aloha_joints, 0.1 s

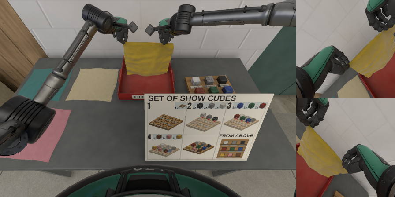R joints 100 28 -115 82 47 -40 68, 648 -71 260, 27 -2 -96, 93 26 26, 0, tips 15 42 122, 21 55 124, 4 54 124, -13 52 122, -28 54 109. L joints 46 18 -33 85 20 -66 17, 648 110 266, 27 1 -96, -94 25 -25, 0, tips 15 -40 123, 21 -54 125, 4 -53 124, -13 -50 122, -28 -52 109. Torso joints 392. Base. Head 0 54. Camera 80 0 620, 58 0 -82, 0 -100 0
[0.802, 0.319, -0.579, 1.481, 0.346, -1.146, 0.293, 0.00, 0.015, -0.040, 0.123, 0.021, -0.054, 0.125, 0.004, -0.053, 0.124, -0.013, -0.050, 0.122, -0.028, -0.052, 0.109, 1.741, 0.480, -2.010, 1.439, 0.828, -0.703, 1.185, 0.00, 0.015, 0.042, 0.122, 0.021, 0.055, 0.124, 0.004, 0.054, 0.124, -0.013, 0.052, 0.122, -0.028, 0.054, 0.109, 0.392, 0.000, 0.000, 0.000, -0.001, 0.942]

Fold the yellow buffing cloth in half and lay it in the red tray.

[0.803, 0.320, -0.579, 1.483, 0.344, -1.145, 0.293, 0.00, 0.016, -0.045, 0.121, 0.021, -0.051, 0.124, 0.004, -0.053, 0.124, -0.013, -0.050, 0.122, -0.028, -0.052, 0.109, 1.743, 0.479, -2.008, 1.437, 0.833, -0.704, 1.180, 0.00, 0.015, 0.043, 0.121, 0.021, 0.054, 0.124, 0.004, 0.054, 0.124, -0.013, 0.052, 0.122, -0.027, 0.054, 0.109, 0.392, 0.000, 0.000, 0.000, -0.004, 0.940]
